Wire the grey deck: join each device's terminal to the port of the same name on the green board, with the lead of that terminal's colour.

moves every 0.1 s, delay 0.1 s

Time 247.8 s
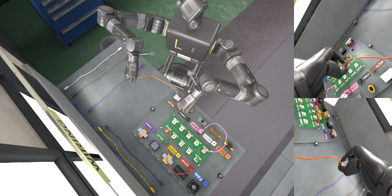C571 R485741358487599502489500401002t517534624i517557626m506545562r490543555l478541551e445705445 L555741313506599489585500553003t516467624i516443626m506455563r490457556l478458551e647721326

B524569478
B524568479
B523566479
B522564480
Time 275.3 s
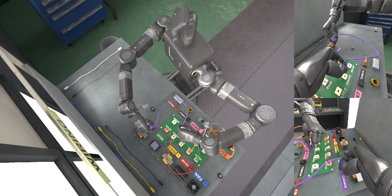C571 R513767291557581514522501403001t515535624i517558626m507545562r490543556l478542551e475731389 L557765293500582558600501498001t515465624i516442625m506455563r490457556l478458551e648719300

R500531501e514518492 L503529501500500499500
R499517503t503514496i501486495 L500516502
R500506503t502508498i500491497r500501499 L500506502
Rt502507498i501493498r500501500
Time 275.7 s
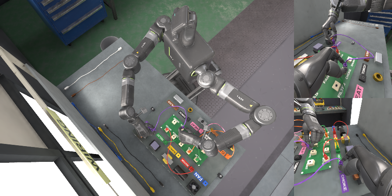C571 R513778290557581515525501403001t516535624i516558625m507545562r490543556l478542551e480739385 L559776292501581559600501498001t515465624i516442625m506455563r490457556l478458551e648719300

Rm500500501
hold
hold
hold
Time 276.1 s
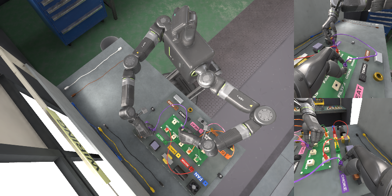C571 R513779290557581515525501403002t516535624i516558626m507545563r490543556l478542551e480740385 L559776292501581559600501498001t515465624i516442625m506455563r490457556l478458551e648719300

hold
L499499501
L498499501
hold
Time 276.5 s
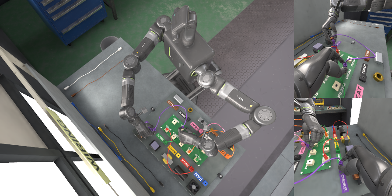C571 R513779290557581515525501403002t516535624i516558626m507545563r490543556l478542551e480739385 L558776292501581559600501498001t515465624i516442625m506455563r490457556l478458551e647719300

hold
hold
hold
R500502504498500499500 L501501502500500501500
R500504505496500497500 L501503501501499502500
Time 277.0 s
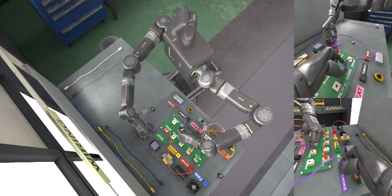C571 R513779290557581515525501403002t516535624i516558626m507545563r490543556l478542551e480739385 L558776292501581559600501498001t515465624i516442625m506455563r490457556l478458551e647719299

R500505506495501497500 L501505501501499502500
R500504505497503498500 L501505501500497502500
R500504504498509500500t500507498r500499500l501500501 L502504502500492501500
R500505503499515500500 L503504502500486500500
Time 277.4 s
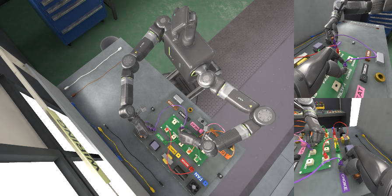C571 R512781291560580510523495403002t517535624i516558626m507545563r490543556l478542551e477743389 L558778292498580559600503500001t515465624i516442625m506455563r490457556l478458551e648719300

R500505504500518500500t499508498i501491497 L503504501500482500500
R500504503500518500500t499510497i501490496 L502503501500482500500
R501504504501517500500t500512496i502488495r500501499 L503503501500483500500
R502504504501514500500t500514495i502487495l500500499e494491505 L503502502500486500500e509498513
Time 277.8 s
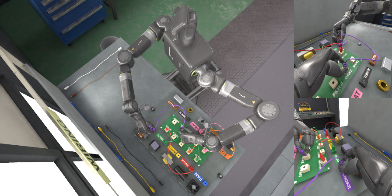C571 R512781291560580496501494400002t517535624i516558625m507545563r490542556l479542552e469741396 L559779292484580558597504522001t516465624i516443625m506455563r490457556l478458551e652715306

R502504504500503500500t500515495i503485495m500500499 L502502503500497500500e504508503
R500505503500491500500t500516494i503484494 L499502504500509500500e496514489
R498504500501484499500i503483494 L496502502500516499500
R498504499501483499500e524514479 L496502501500518499500
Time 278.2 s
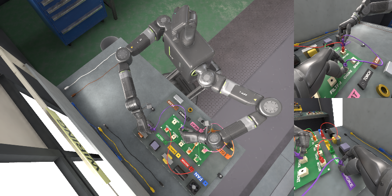C571 R513782292560580492495494400001t517536624i517558625m507545563r490543556l479542550e468741397 L559780292480580557596504528001t516465624i516443625m506455563r490457556l478458551e654716309

R501504499501482499500e528509475 L497502500500518500500
R502504499500482500500 L499501500500517500500
R503504500500485499500 L499501501500514500500
R503503502501490499500 L500501502500510500500
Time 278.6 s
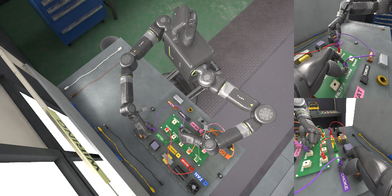C571 R512782291560580507519494402001t517536624i517558626m507545562r490543555l479541550e476744390 L558780292494580560600504504001t517465624i516443625m506455563r490457556l478458551e649721301

R503503504501494499500 L500501503500506500500
hold
hold
hold
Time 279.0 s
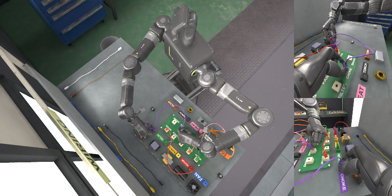C571 R512782291559580512528494404001t516536624i517558626m507545562r490543555l479541550e480744386 L558780292500580560600504495001t517465624i516443625m506455563r490457556l478458551e647722298

hold
R502504503
hold
hold
